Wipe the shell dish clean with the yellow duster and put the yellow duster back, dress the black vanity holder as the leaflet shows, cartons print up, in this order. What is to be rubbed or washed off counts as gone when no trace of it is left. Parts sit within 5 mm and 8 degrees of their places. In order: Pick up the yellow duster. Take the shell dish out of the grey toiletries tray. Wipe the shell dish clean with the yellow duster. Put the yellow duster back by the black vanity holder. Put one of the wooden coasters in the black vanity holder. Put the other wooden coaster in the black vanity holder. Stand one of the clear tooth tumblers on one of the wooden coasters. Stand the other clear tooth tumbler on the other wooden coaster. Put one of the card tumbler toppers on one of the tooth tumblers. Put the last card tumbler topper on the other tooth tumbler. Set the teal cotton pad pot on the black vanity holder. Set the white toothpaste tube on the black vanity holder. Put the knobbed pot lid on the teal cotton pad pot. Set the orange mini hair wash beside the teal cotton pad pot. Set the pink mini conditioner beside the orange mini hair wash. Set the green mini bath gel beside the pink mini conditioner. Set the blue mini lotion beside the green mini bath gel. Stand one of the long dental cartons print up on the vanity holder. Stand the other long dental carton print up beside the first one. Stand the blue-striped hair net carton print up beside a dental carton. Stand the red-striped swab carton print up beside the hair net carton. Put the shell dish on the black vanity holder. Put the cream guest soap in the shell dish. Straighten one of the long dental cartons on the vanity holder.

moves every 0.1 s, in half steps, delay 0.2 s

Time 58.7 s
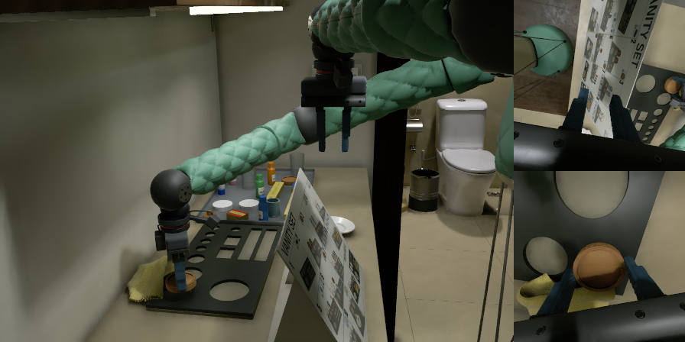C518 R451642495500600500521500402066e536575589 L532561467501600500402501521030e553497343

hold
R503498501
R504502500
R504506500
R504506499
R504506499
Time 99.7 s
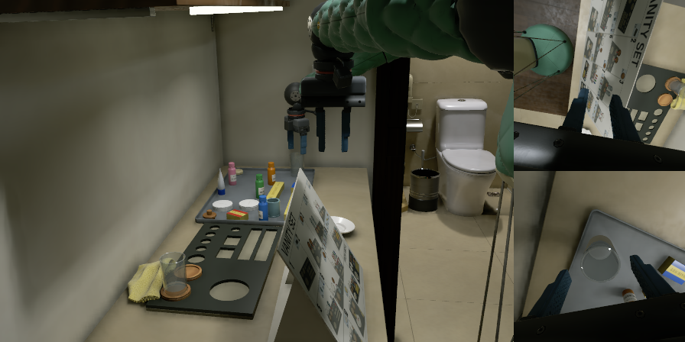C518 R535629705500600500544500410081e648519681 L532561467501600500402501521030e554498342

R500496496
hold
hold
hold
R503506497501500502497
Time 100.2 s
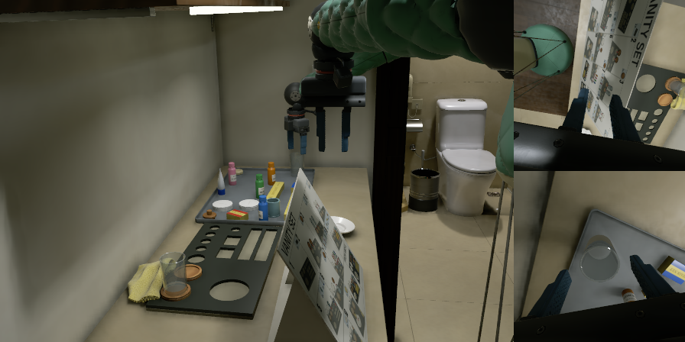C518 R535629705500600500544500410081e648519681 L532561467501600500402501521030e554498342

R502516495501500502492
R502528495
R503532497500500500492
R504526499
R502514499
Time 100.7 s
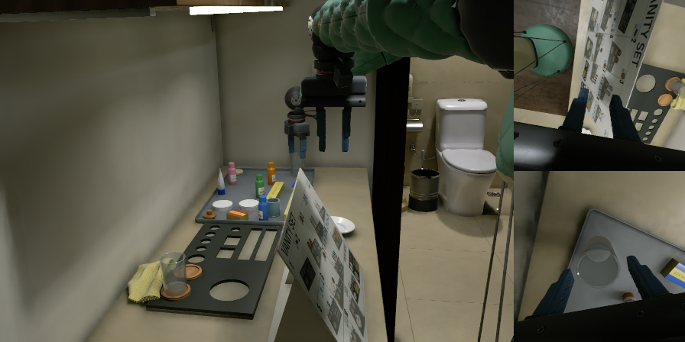C518 R535634704500600500544500410066e647520681 L533561467500600500402501521030e554498342

R501504497
hold
R503494497503500501492
hold
R502496499500500500491
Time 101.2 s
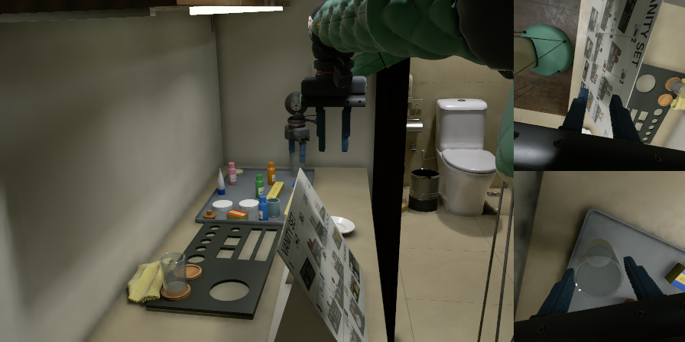C518 R535637704500600500544500410058e646522681 L532561467501600500402501521030e554498342

hold
R502494499
R501484497
R501466497
R503440497
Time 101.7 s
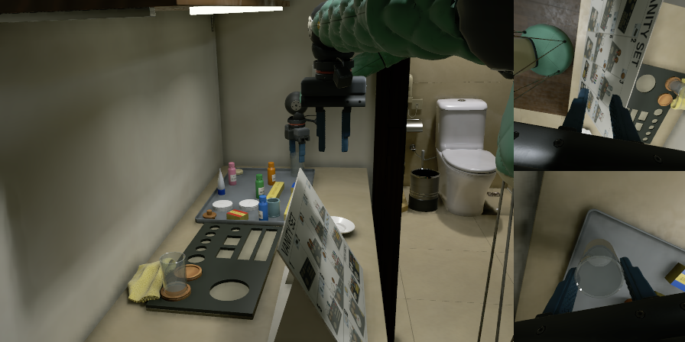C518 R535637705500600500544500410056e646522681 L532561467501600500402501521030e554498343

R503420497e513494501
R502410493e513496501
R497408486e509498501
R489414472
R481426454
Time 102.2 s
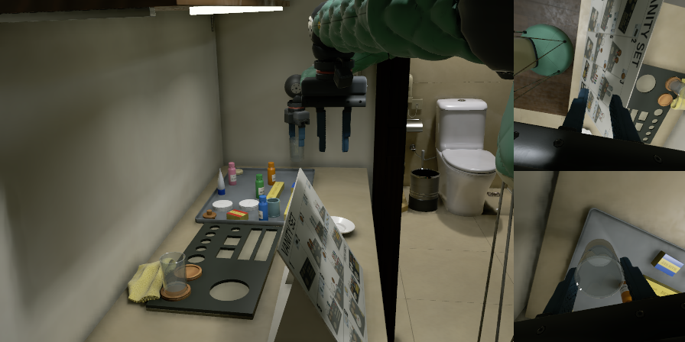C518 R535619703499600500544501410056e651517681 L533561467500600500402501521030e554498342

R470444432
R465462417
R463482407500498500500
R462494405
R462502403
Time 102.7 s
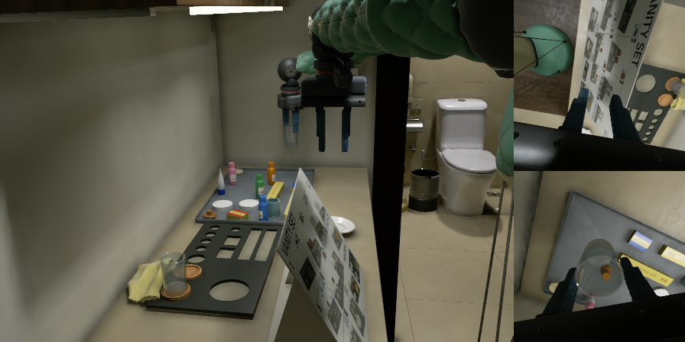C518 R527604687500600501544501410056e652516681 L532561467501600500402501521030e554498342

R459502402
R460502404500498500500
R460502404
R459502402
R462502403498498501500
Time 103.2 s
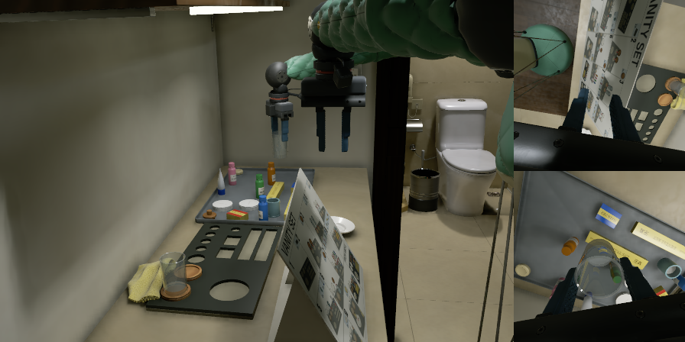C518 R516606661500600501545501411056e641524681 L532561467501600500402501521030e554498343

R461504401
R460502404
R460502404
R459502402500498500500e415542474
R460502406
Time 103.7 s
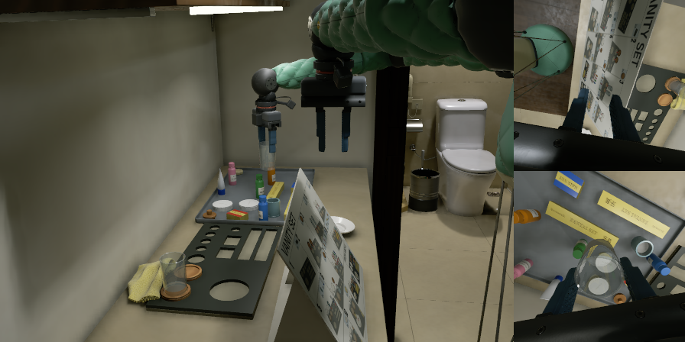C518 R504608634500600500546500411056e625534678 L532561467501600500402501521030e554498343

R460500404
R461502401
R458502400
R460502404500498500500
R462504403
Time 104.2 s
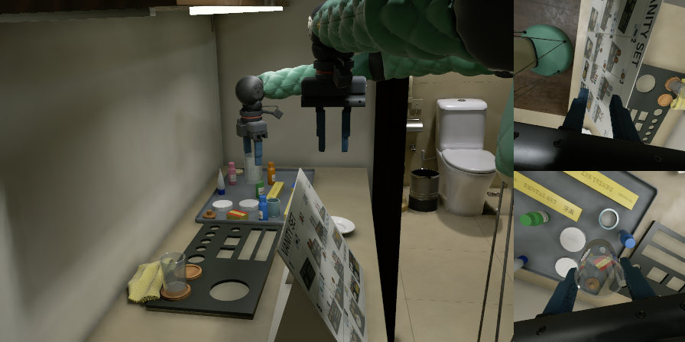C518 R493610608500600500547500412056e606544671 L532561467501600500402501521030e554498343

R462504403e414536447
R462502403e415530444
R460500404501498502500e418530441
R459504402e415532434
R460502406
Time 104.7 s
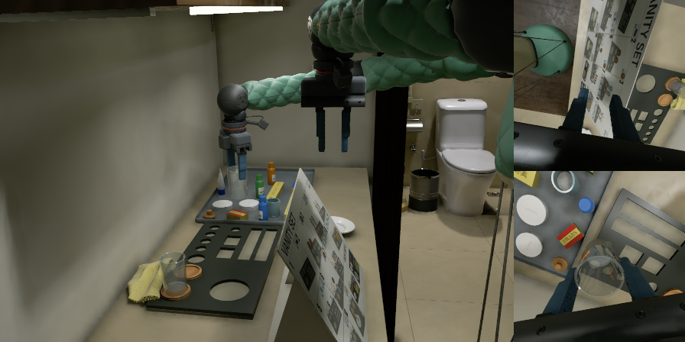C518 R481612582500600500548500412056e585553659 L532561467501600500402501521030e554498343

R460502404498498501500
R461502401
R461502401
R460502406
R460502404501498502500e428514416
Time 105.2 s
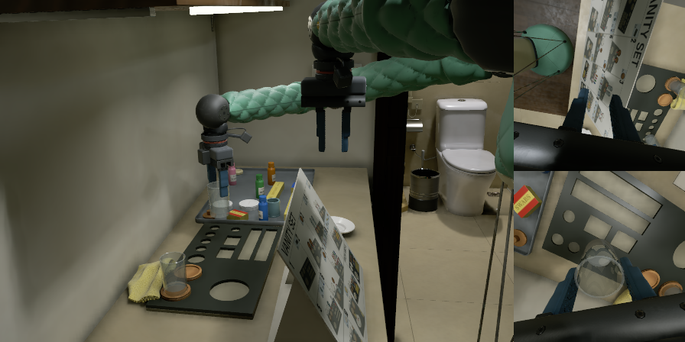C518 R469614555500600500549500413056e566561642 L532561467501600500402501521030e553498343

R462502403e431512413
R462502403e433512408
R460504404
R463510412
R475528434500498500500
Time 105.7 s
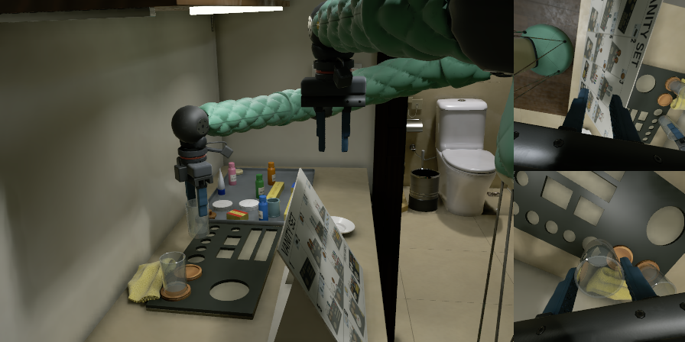C518 R458616529500600500550500413056e549564621 L532561467501600500402501521030e553497343

R486542458
R495540481
R501528497
R503512501
R503502501
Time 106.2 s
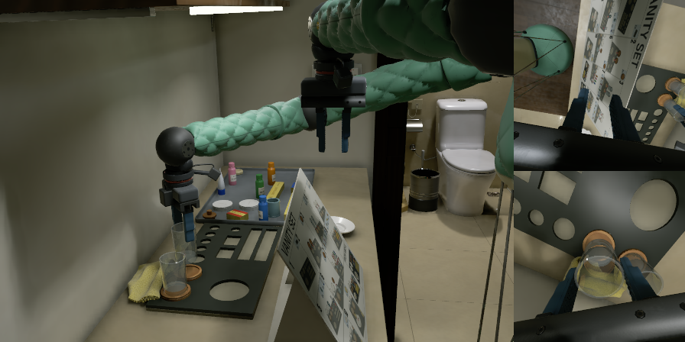C518 R452625516500600500550500414056e542569606 L532561467501600500402501521030e553497343

hold
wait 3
R503496501
hold
hold
R504496500
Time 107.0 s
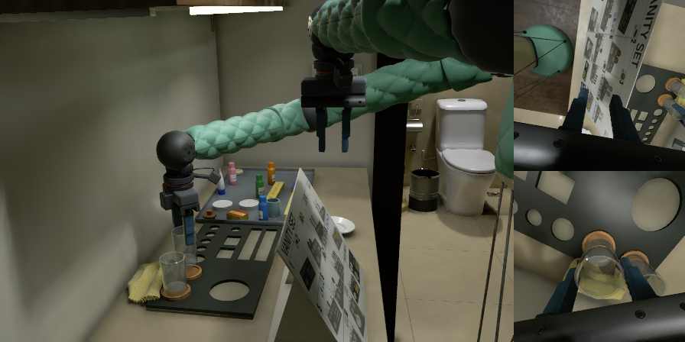C518 R452626516500600500550500414056e542570606 L532561467501600500402501521030e553497343

hold
hold
R502498499
R502502499
R503506501
R503508501
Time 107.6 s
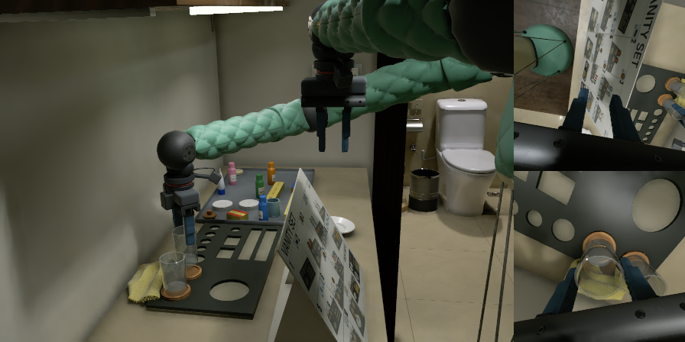C518 R452627516500600500550500414056e542570606 L532561467501600500402501521030e553497343

R504506500
R504506500
R503506501
R502506499
R502506499
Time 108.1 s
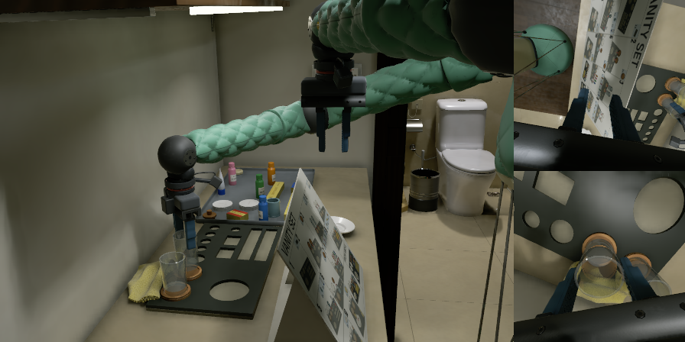C518 R453630516500600500550500414056e543571606 L532561467501600500402501521030e553497343

R502504499
R502502499
R502500499
R502500499e493498486
R502500499
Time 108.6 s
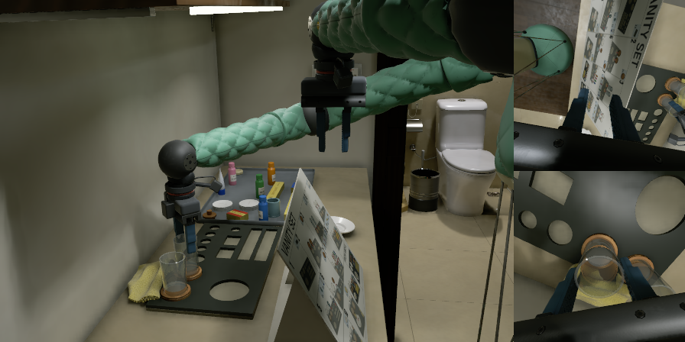C518 R452632516500600500550500414056e543572606 L532561467501600500402501521030e553497343

R503500501
R504502500
R503502501
R502502499
hold
